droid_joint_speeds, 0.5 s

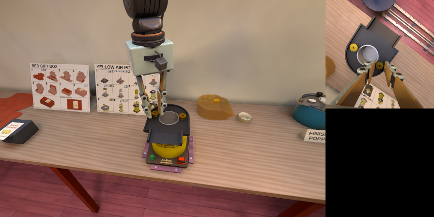R joints -38 32 104 0 44 -170, 619 452 202, 0 0 -100, -46 89 0, 33. Torso joints 52. Base. Camera 202 349 545, 77 13 -62, 14 -99 -3

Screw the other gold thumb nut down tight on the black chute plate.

[0.00, 0.00, 0.00, 0.00, 0.00, 0.00, 1.00, 0.000, 0.000, 0.000, 0.000]
